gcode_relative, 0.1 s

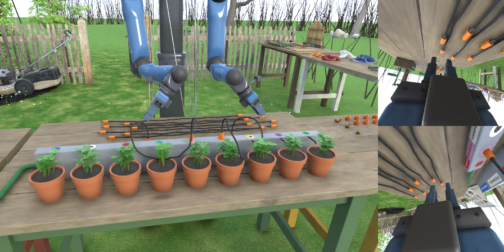R 451 -174 100, 9 -62 -78, 98 -9 18, 24. L 437 351 87, 2 65 -76, -99 -6 -8, 24. Base. Camera 1506 -200 518, -90 18 -40, 18 98 2

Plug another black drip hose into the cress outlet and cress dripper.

T1 G91 G1 X-6.8 Y-7.4 Z-8.7 A-2.3 B2.8 C0.9 S24.4
T2 G91 G1 X-1.0 Y4.4 Z-7.5 A2.4 B1.4 C-1.5 S24.4
